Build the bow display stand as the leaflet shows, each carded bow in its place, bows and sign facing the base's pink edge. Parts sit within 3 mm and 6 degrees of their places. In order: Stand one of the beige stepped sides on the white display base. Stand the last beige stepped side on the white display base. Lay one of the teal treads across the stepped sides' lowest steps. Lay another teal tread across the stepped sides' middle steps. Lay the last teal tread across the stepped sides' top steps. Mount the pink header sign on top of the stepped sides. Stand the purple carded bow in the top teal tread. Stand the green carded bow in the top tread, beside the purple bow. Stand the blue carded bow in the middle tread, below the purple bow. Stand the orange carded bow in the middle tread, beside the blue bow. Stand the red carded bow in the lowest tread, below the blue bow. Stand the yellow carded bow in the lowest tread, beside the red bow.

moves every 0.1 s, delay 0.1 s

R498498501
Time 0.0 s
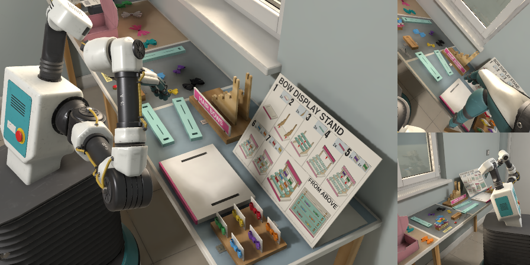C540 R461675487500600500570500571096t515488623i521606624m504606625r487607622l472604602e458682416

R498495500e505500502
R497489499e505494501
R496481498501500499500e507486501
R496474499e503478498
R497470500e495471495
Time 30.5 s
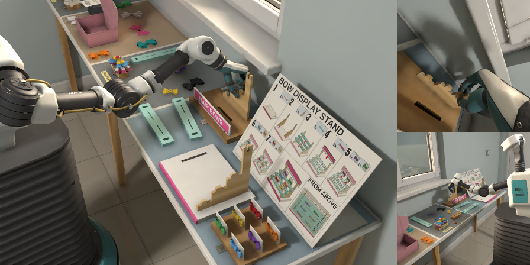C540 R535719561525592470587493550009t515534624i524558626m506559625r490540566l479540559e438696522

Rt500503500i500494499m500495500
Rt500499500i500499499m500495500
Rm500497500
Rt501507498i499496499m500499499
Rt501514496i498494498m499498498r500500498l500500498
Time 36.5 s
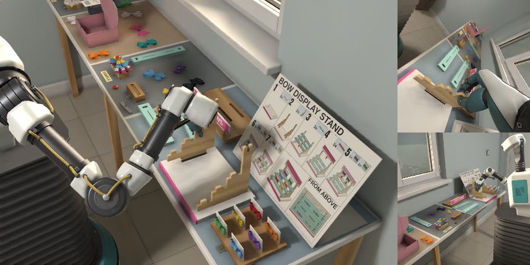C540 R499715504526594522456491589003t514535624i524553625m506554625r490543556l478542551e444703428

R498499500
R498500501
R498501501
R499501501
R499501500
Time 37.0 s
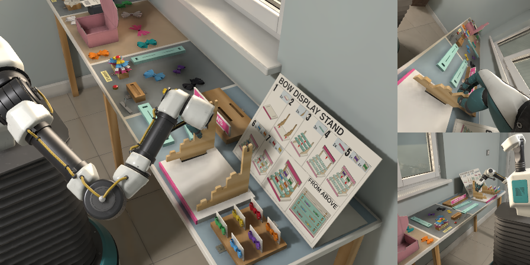C540 R498716504527594523458490590003t514535624i524553625m506554625r490543556l478542551e442701424

R500501501
R501501501
R501501502
R501500501500500499500
R499501500501500498500
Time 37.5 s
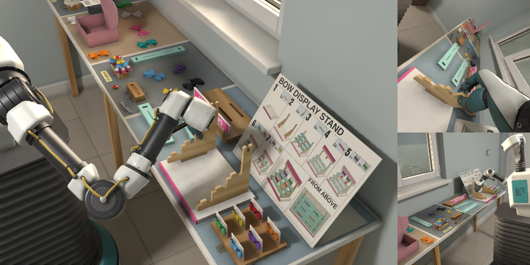C540 R499717504527594523458490590003t514535624i524553625m506554625r490543556l478542551e442703426

R498501500
R497500500
R498499500500500499500
hold
hold
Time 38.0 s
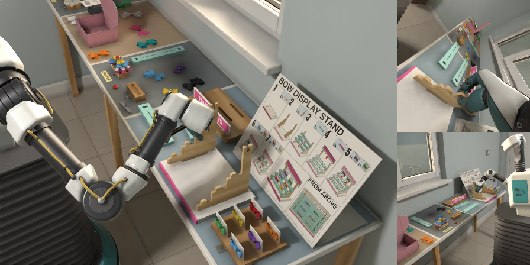C540 R499718504529593524458490590003t514535624i524553625m506554625r490543556l478542551e441703424

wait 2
R498499500501500499500
R497502500501500498500t502510497i498493497m500496498
R497503499501500498500t501504499i499498499m500499499
R497502500t500499500i500501500m500501500
R498499500500500499500t500497500i500503500m500503500
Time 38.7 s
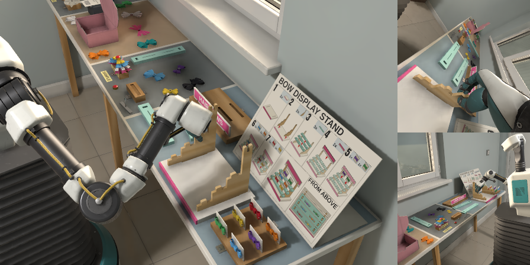C540 R498720504531592525458490590004t514535624i524553625m506555625r490543556l478542551e440701422

Rt500495500i500505500m500505500
Rt501494500i500510500m500508500r500498504l500498504
Rt501498500i500508500m500506500r500499504l500499503
Ri500504500m500503500r500498507l501498506
hold
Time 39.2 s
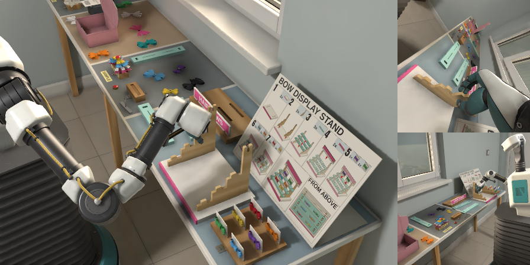C540 R498720504532592525458490590019t515529624i524562625m506563625r490541559l478540553e440701421

R498497500r500499505l500500503
R496491499r500500502l500500502
R493482498r500500502l500500502
R490473497
R489468498t500494500i500507500m500507500
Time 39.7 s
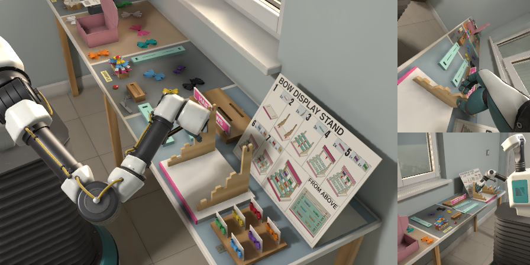C540 R497717503532592525458490590018t515530624i524563625m506563625r490540565l478539559e440697419

R491474509500501501500t500482500i500519500m500519500
R495483522
R499494533499501502500t500488500
R502500537
R503503541498502502500
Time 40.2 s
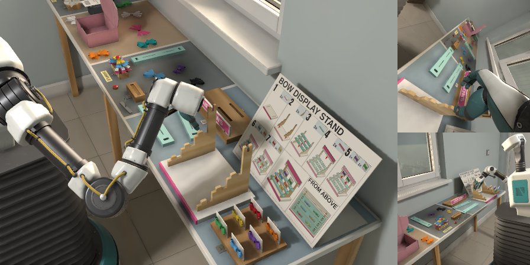C540 R494707510530592524459490591053t515513624i524581625m506582625r490540566l479539559e444703429

R502504545498502502500
R502504548498502502500
R503505551498502502500
R503505553498502502500
R503505554498502502500
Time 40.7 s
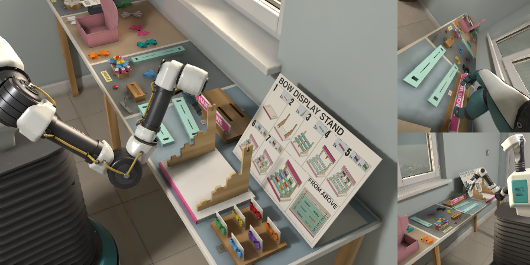C540 R496710534527594520462491592056t515511624i524582625m506582625r490540566l479539559e445718473

R502504553498502502500
R502504550498502501500
R502504544499502501500
R502503533499502501500
R501502521
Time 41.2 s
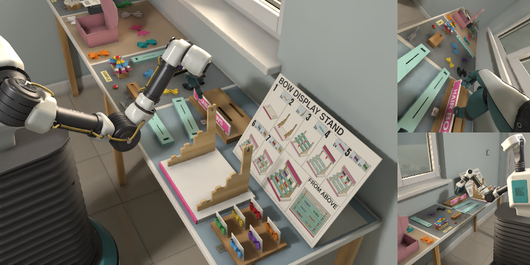C540 R497713561523596516466493594056t515511624i524582625m506582625r490540566l479539559e439713504

R500500510
hold
hold
R499498500
B501504501
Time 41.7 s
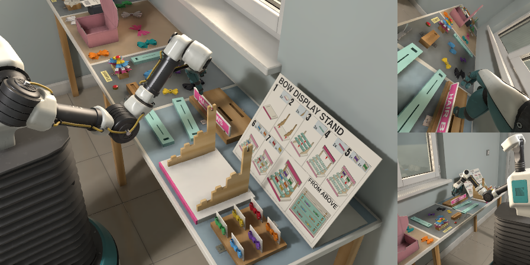C540 R498714566523596515467493594056t515511624i524582625m506582625r490540566l479539559e438711509

B503514505
B506527509
B509539513
B511548517
B512556520
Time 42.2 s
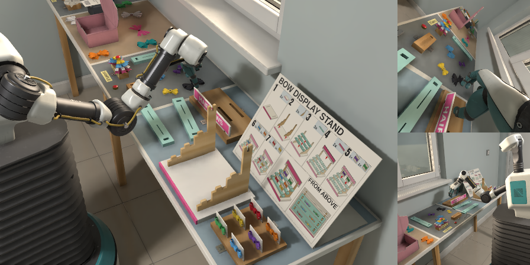C540 R492714579523596516465493593056t515511624i524582625m506582625r490540566l479539559e433710522

B513560521
B513561521
B513561521
B512557520
B511550518
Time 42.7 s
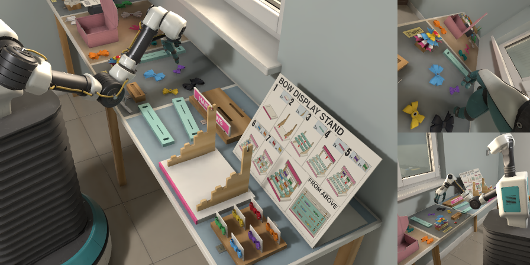C540 R472714621521596517457493590056t515511624i524582625m506582625r490540566l479539559e418711558

B509541515
B507530511
B504518506
hold
hold
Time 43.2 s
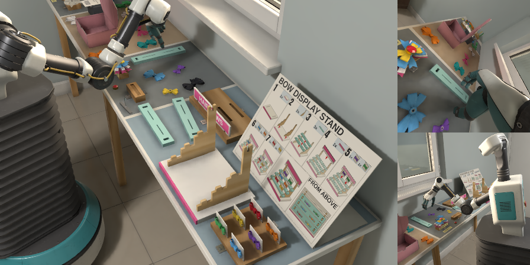C540 R457714647521596518453494588056t515511624i524582625m506582625r490540566l479539559e407711580

hold
hold
hold
hold
hold
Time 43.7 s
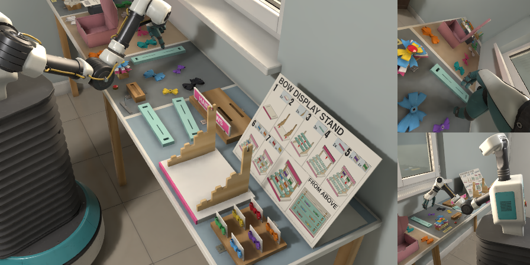C540 R458714645520596518453493588056t515511624i524582625m506582625r490540566l479539559e407711580

hold
R498502508
R496506519499501501500
R494511533
R494514540498502501500
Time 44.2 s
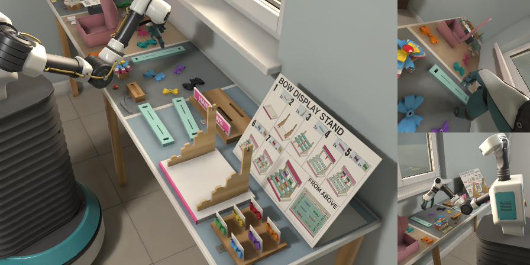C540 R457716649520596518453493588056t515511624i524582625m506582625r490540566l479539559e406709582

R494518540498502501500
R494520534499501501500
R496520520
R498517509500501500500
R498510502
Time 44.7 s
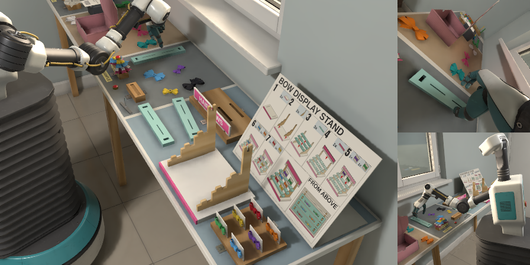C540 R455726667518597515455495589056t515511624i524582625m506582625r490540566l479539559e402702591

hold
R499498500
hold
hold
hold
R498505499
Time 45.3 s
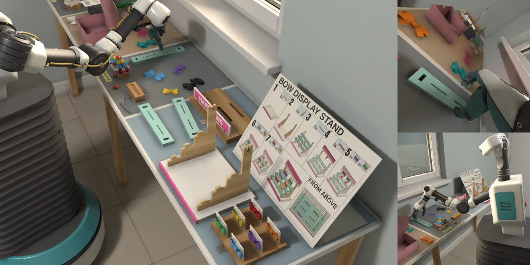C540 R455729667518597514456495590056t515511624i524582625m506582625r490540566l479539559e402703591

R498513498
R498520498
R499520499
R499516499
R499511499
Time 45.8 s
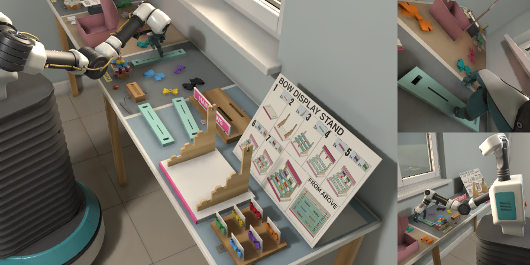C540 R455737667518597515456495590056t515511624i524582625m506582625r490540566l479539559e401706590

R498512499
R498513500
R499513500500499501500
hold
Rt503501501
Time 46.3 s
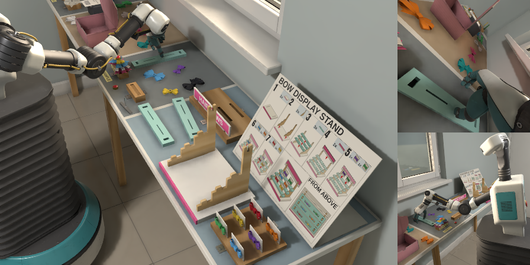C540 R454737667520597514456496590057t513511624i524582625m506582625r490540566l479539559e400706590

hold
R500511499
R500504499t503501501
R500496498t504502501
R501492491
R501492483502499501500
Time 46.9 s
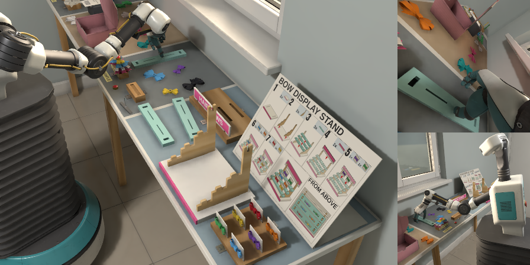C540 R455737666518597513456496590055t516512625i524582625m506582625r490540566l479539559e401705590

R501499479t499499500
R500509481
R500513489t498499499
R499511497
R499508500
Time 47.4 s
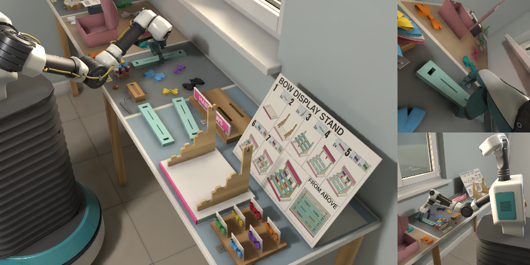C540 R456740658518597515455494589055t516512625i524582625m506582625r490540566l479539559e401712584

R499505500500500501500
R499506500
Rt500500501
hold
hold
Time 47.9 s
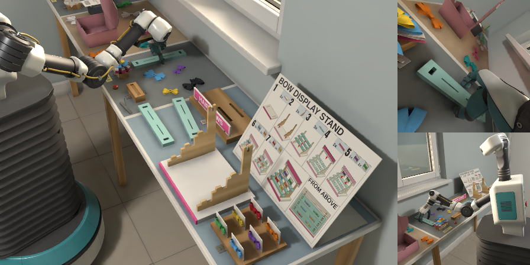C540 R456740658518597515455495589056t515511624i524582625m506582625r490540566l479539559e401712584

Rt500505500i500495500m500495500
hold
Ri500495500m500495500
Rt500505500i500495500m500495500
Ri500495500m500495500
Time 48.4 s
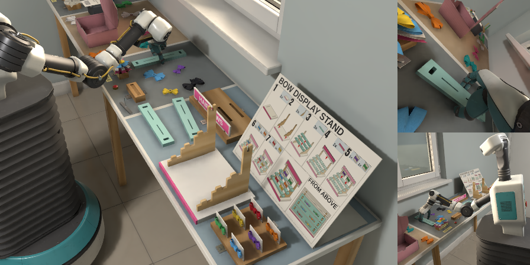C540 R456740658518597514456495589049t515513624i524577625m506577625r490540566l479539559e401712584

Rt500501500i500495500m500495500
Ri500495500m500495500
Ri500496500m500495500
Rt500501500i500496500m500495500
Ri500495500m500495500
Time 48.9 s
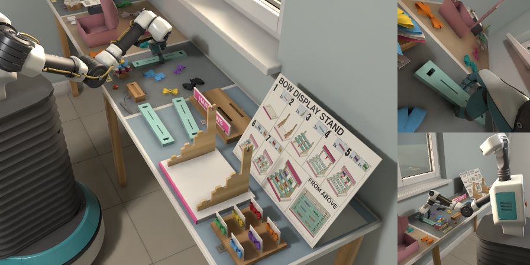C540 R456740658518597514455495589042t515512624i524569625m506569625r490540566l479539559e401712584

Rm500495500
Ri500495500m501500500
Rt500506500i500499499m500499499
Rt500511500i500498499m500497499r500500498l500500499
Rt500515499i499496499m500495498r500500497l501500497
Rm500495498
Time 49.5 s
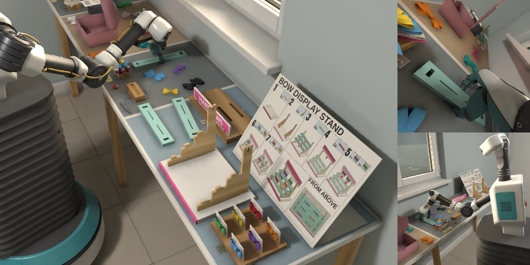C540 R456740658518597514455495589039t515512624i524566625m506566625r490540565l478539559e401712584

R499502500t501515499i499494499m500494498r500500497l501501497
R499496500r500500497
R499488500l500500498
R498478500t501512499r500500497l500500498
R498474500t500510499i500495499m499495499l500500498
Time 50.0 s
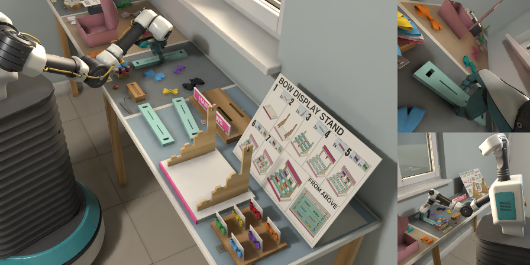C540 R456738658517598514455494589037t515514624i524566626m507566625r490540561l479540555e402712584

R498479500r500501497l500501498
R499486500t500512499m499494498l500501498
Rt500513498i499494498m500493497
Rt501514498i499493498r499501499l500501499
Rl500501499
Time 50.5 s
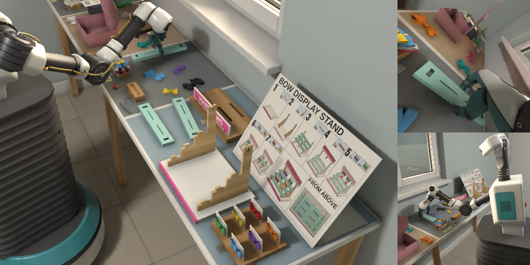C540 R456731658517597515455494589037t515513624i524566625m506566625r491541557l479541552e403709585

R498498500r499501499
R498492500r500501499
R498483500
R500471495500501499500
R503461487500503500500
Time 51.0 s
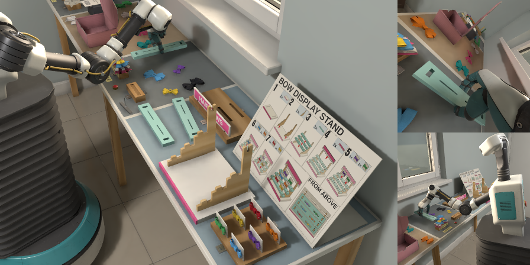C540 R456727658517597515455494589037t515513624i524566625m507566625r490542556l478542551e403708586

R507462475500507500500
R511473461500511500500
R513485451500514500500
R515489447499515500500
R515490446499515501500
